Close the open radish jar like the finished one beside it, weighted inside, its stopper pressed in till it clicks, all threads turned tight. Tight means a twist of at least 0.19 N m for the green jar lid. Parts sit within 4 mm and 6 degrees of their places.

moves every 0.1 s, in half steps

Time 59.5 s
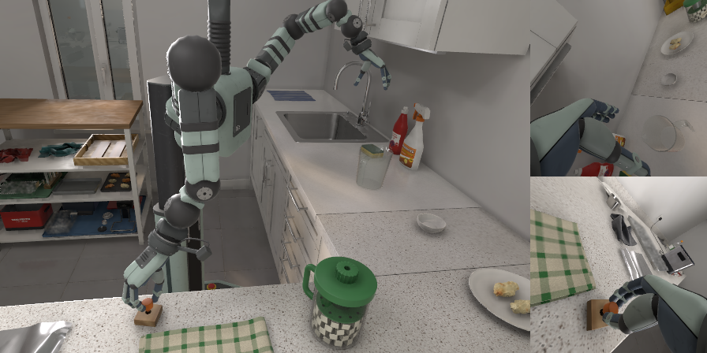C527 R447638378500600500424500435015t513525605i520553605m505554605r492534552e471524400 L595556545500600500405500532081t513510603i518411604m503411605r489410602e530518602

R527442502500484500500
R550436501500476500500t501510497r500500498e529442562
R569436501500470500500i499495499r500500498e538444571
R583440500501468502500r500500498e527450568
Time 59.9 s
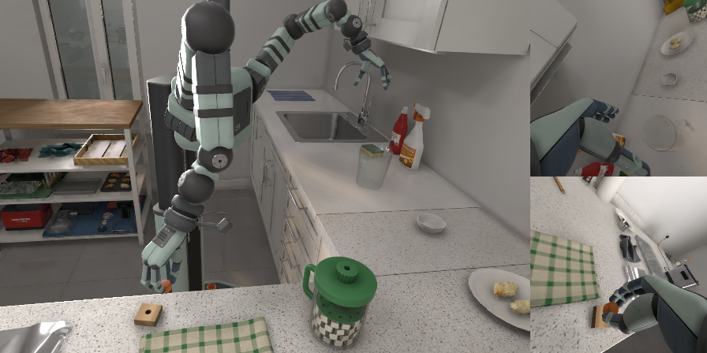C527 R460625378500600500438500422015t513526605i520553606m505554605r492534549e475512412 L595556545500600500405500532081t513510603i518411604m503411605r489410602e530518602

R587444499500468500500r500501498
R586448498500468500500
R588452497500468500500t500511497
R592454496500466500500m500495498r500501499
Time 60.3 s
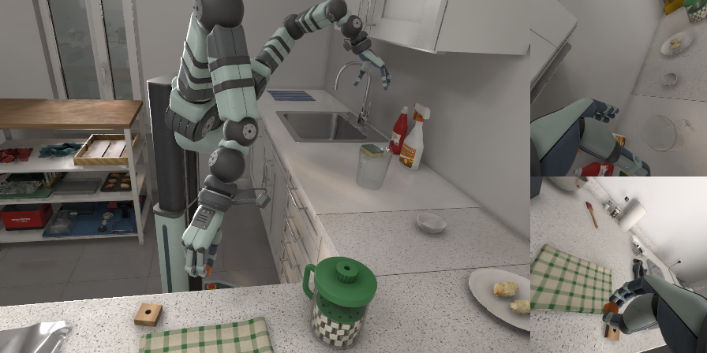C527 R480613377500600500459500409015t513526605i520553606m505554605r492535548e478504426 L595556545500600500405500532081t513510603i518411604m503411605r489410602e530518602

R593458498500468500500i499494498
R596460499500468500500
R596462499502468499500t501511497m500494498
R598464498501468497500
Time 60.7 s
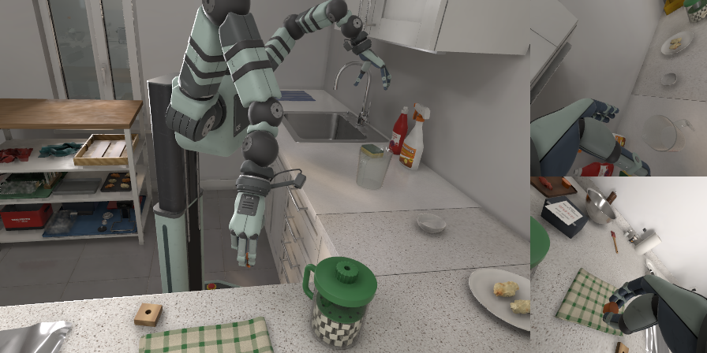C527 R501605377500600500482500402015t513526605i520553605m505554605r492536547e481500434 L595556545500600499405500532081t513510603i518411604m503411605r489410602e530518602

R595468497499468498500
R597472496500466500500
R599476496500466500500
R600480498499468498500
